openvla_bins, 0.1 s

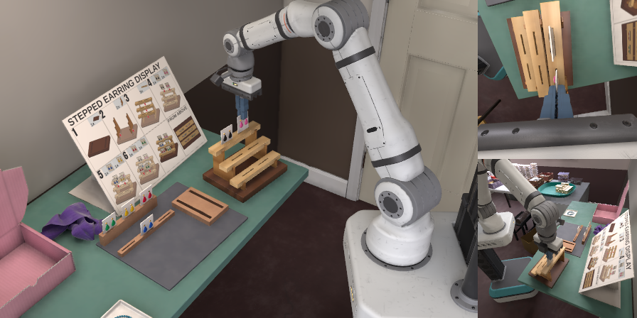R 10 -128 1709, 4 81 58, -73 -37 57, 2. Base. Camera 1111, -1 -80 -60

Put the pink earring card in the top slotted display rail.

129 129 129 128 128 128 0 128 128 128
